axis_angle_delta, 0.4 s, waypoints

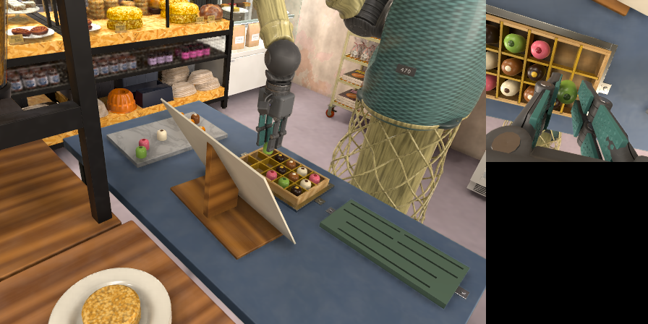R 684 -179 91, 0 0 -100, -14 -99 0, 26. Camera 1456 272 586, -69 -48 -54, -61 78 10

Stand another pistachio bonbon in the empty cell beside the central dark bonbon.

position: 0.4 1.5 -2.1; rotation: 0.29 -0.07 0.95 1.2; gripper: 2.2
